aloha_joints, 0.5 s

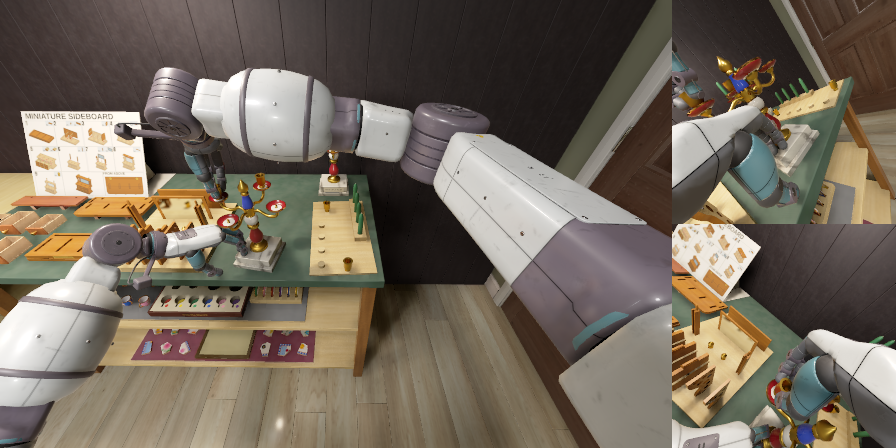R joints 117 24 -82 91 53 -89 78, 846 19 226, 0 2 -100, 98 -22 -1, 13, tips 21 41 152, 33 75 154, 9 74 153. L joints 65 28 -31 94 79 -65 -41, 770 41 43, 13 -34 -93, -30 88 -36, 61, tips 22 -17 153, 30 -99 155, 6 -99 154. Torso joints 418. Base. Head -24 40. Camera 218 -35 561, 70 -32 -64, -41 -91 0
[1.140, 0.495, -0.540, 1.640, 1.381, -1.138, -0.722, 0.51, 0.022, -0.017, 0.153, 0.030, -0.099, 0.155, 0.006, -0.099, 0.154, 2.049, 0.411, -1.435, 1.587, 0.930, -1.554, 1.362, 0.11, 0.021, 0.041, 0.152, 0.033, 0.075, 0.154, 0.009, 0.074, 0.153, 0.418, 0.000, 0.000, 0.000, -0.422, 0.690]

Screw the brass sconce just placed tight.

[1.142, 0.488, -0.564, 1.612, 1.365, -1.153, -0.720, 0.48, 0.022, -0.017, 0.153, 0.030, -0.099, 0.155, 0.007, -0.091, 0.155, 2.180, 0.168, -1.649, 1.260, 1.179, -1.934, 2.151, 0.00, 0.025, 0.064, 0.144, 0.031, 0.062, 0.149, 0.008, 0.064, 0.148, 0.421, 0.000, 0.000, 0.000, -0.422, 0.690]
